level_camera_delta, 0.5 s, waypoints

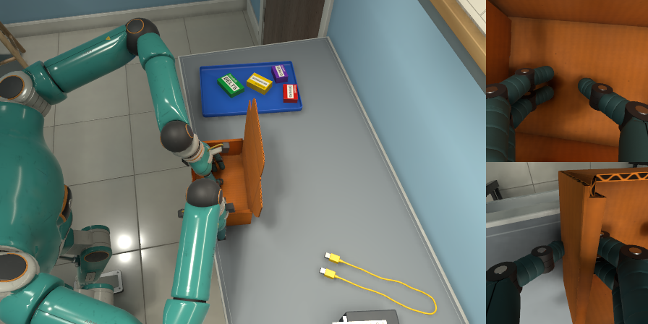R -40 970 467, 12 97 22, -13 -20 97, 4, tips 0 -9 142, 12 12 144, -12 11 144. L -54 969 611, 37 92 15, 15 10 -98, 24, tips 0 20 145, 12 -21 147, -12 -21 146. Base. Camera 991, 1 83 56, 100 -1 0

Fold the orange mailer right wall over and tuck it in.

R502500500479504497496t500505499i500502501m500498499 L498510500500500501514t500514503i500500500m500499502 B500501500
